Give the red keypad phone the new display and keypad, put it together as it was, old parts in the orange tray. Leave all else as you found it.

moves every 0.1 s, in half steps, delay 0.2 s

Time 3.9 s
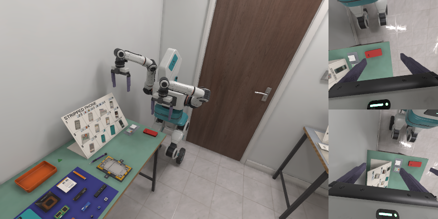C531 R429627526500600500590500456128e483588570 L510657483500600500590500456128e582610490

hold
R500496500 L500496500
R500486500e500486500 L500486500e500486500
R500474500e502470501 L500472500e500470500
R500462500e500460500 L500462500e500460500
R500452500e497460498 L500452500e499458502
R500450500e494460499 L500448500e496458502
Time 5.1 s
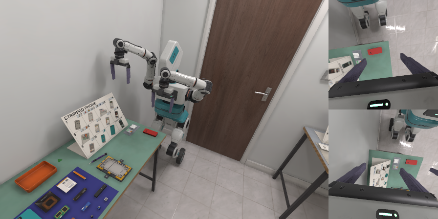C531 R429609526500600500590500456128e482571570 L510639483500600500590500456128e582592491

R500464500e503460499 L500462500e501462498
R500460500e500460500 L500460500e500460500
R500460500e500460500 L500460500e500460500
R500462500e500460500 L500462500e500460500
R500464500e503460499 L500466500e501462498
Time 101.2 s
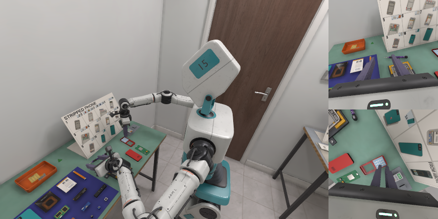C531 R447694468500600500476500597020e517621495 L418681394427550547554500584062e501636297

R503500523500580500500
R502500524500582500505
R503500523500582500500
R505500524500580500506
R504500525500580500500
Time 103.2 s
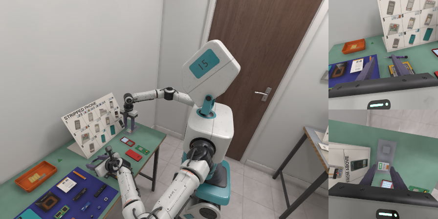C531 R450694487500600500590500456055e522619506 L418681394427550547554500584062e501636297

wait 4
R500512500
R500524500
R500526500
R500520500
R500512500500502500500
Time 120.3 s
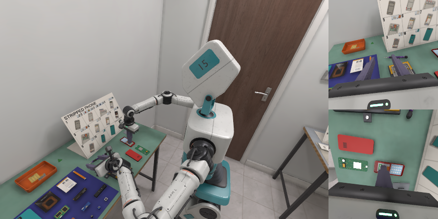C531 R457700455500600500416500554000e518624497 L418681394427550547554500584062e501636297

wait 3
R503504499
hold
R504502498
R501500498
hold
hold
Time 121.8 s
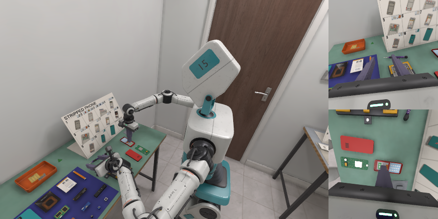C531 R455695456500600500416500554000e518621497 L418681394427550547554500584062e501636297

R492490507500500500540
R497498501500500500540
R500502500500500500540
R500502500500500500540
R500500500500500500521
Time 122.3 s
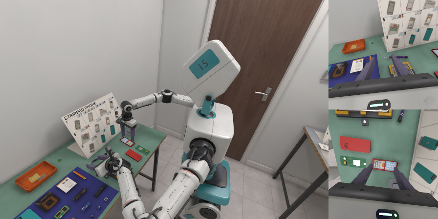C531 R453693457500600500416500554099e518620496 L418681394427550547554500584062e501636297

hold
hold
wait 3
R512502495502500501490
R526502487502500501470
R541504477
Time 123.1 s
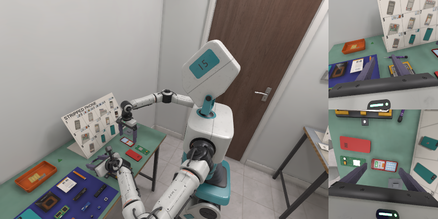C531 R454693456500600500416500554120e518620496 L418682394427550547554500584062e501636297

R552504470498498499460
R564506465498498499460
R569506459500500500460
R565506463500500500462
R554504469499500497481
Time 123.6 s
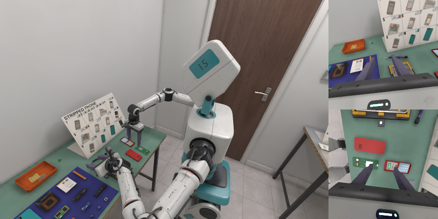C531 R470694448499600500416499554058e521619503 L418681394427550547554500584062e501636297

R537508480499500497500
R520512489
R509508496
hold
R501500498
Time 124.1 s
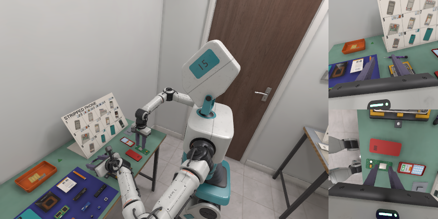C531 R479696443500600500416499554039e521620504 L418681394427550547554500584062e501636297

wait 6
R500514500
R498526499
R497528501
R499524502
hold
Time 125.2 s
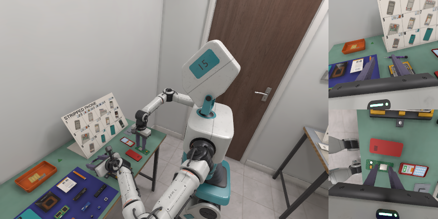C531 R478700442500600500416500554039e521622503 L418681394427550547554500584062e501636297

hold
R500506500500500500496
hold
hold
R500506500500500500496
hold
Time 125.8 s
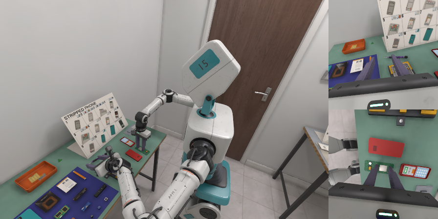C531 R478701442500600500415500553035e521623503 L418681394427550547554500584062e501636297

R499506502500500500496
hold
R500506500500500500496
hold
hold
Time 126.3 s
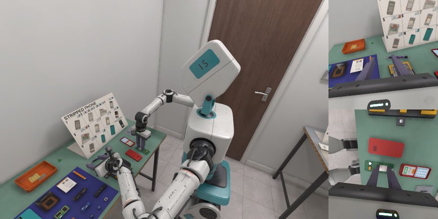C531 R478701442500600500415500553027e521623503 L418681394427550547554500584062e501636297

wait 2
R500492500
R498478503
R481466512
R462468522
R440480533
R426492541502502501500
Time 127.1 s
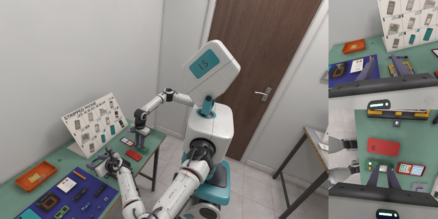C531 R474696445500600500415500553027e521620503 L418681394427550547554500584062e501636297

R422500545
R423502543
R432500539
R446502531
R466508520
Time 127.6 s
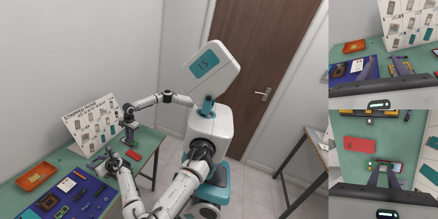C531 R454695457501600500416501554027e517621496 L418681394427550547554500584062e501636297

R481512510
R491508504
hold
hold
hold
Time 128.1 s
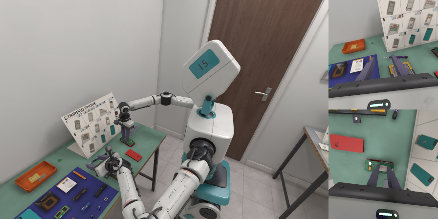C531 R449696460500600501416500554027e516623492 L418681394427550547554500584062e501636297

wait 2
R502508501507500495500
R502514504512500491500
R503516502511500493500
R502512501
R500508500
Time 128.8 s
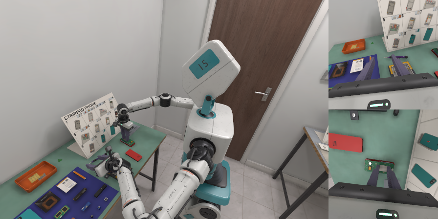C531 R449699460505600507416500554027e515624486 L418682394427550547554500584062e501636297

hold
R498500496
R498500496
R499502497496500502500
R500504500493500505500
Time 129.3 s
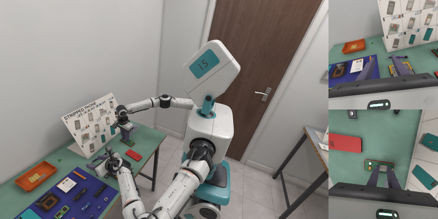C531 R449700460505600507416500554027e514624484 L418681394427550547554500584062e501636297

R501502503490500506500
R502502501490500506500
hold
hold
hold
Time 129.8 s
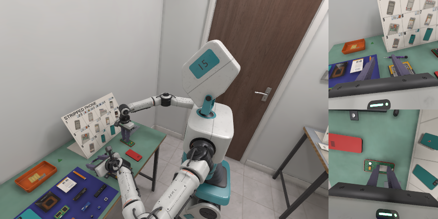C531 R449700460500600500416500554027e516625492 L418681394427550547554500584062e501636297

R500502500500500500510
R499500502500500500507
hold
hold
hold
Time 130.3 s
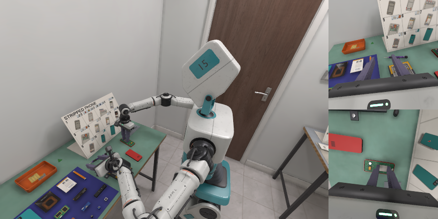C531 R449700460500600500416500554037e516625492 L418681394427550547554500584062e501636297

hold
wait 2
R501486498
R503472495500500500518
R516472477
R529482452500500500540
